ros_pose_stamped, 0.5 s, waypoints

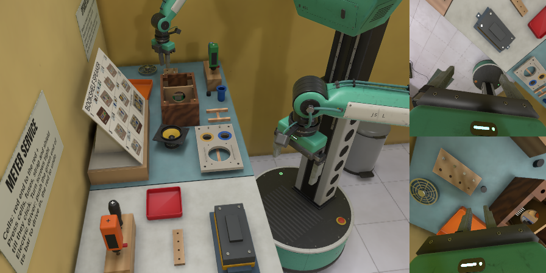R 351 -678 133, 0 0 -100, -25 97 0, 28. L 550 289 334, 0 0 -100, 0 -100 0, 110. Base. Camera 1097 652 963, -45 -61 -65, -80 60 -1
right_pose: {position: {x: 0.3505, y: -0.6776, z: 0.1326}, orientation: {x: 0.124, y: -0.992, z: -0.001, w: 0.001}}
right_gripper: {position: 0.0275}
left_pose: {position: {x: 0.5496, y: 0.2893, z: 0.3338}, orientation: {x: 1.000, y: 0.000, z: -0.001, w: 0.000}}
left_gripper: {position: 0.1100}
base: {forward: 0.0000, left: 0.0000, turn_left: 0.000}

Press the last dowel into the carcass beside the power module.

right_pose: {position: {x: 0.3235, y: -0.7142, z: 0.0570}, orientation: {x: 0.124, y: -0.992, z: 0.000, w: 0.001}}
left_pose: {position: {x: 0.5498, y: 0.2890, z: 0.3338}, orientation: {x: 1.000, y: 0.000, z: -0.001, w: 0.001}}
